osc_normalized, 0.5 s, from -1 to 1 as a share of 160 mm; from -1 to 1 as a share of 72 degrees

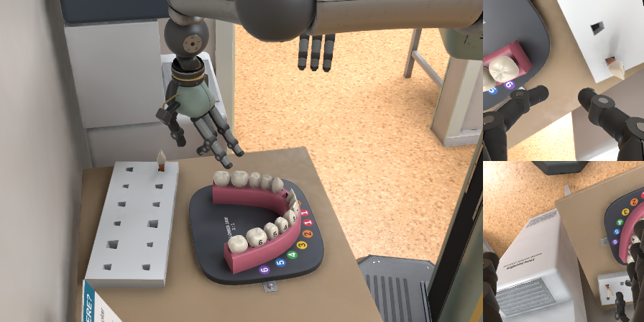R 336 -1 271, 0 0 -100, 0 100 0, 126, tips 0 -75 145, 23 74 147, 0 74 147, -23 74 147. L 561 148 113, 1 0 -100, 91 -42 0, 28, tips 0 24 144, 23 -100 131, 0 -22 146, -23 -97 134. Camera 364 1017 790, 9 -77 -63, -99 -12 2

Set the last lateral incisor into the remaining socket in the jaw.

[0.001, -0.005, 0.000, 0.000, 0.000, 0.000, -1.00, 0.000, 0.000, 0.000, 0.000, 0.000, 0.000, 0.000, 0.000, 0.000, 0.000, 0.000, 0.000, 0.374, -0.102, -0.113, -0.011, 0.005, 0.437, 0.55, 0.000, 0.000, 0.000, 0.000, 0.000, 0.000, 0.000, 0.000, 0.000, 0.000, 0.000, 0.000]
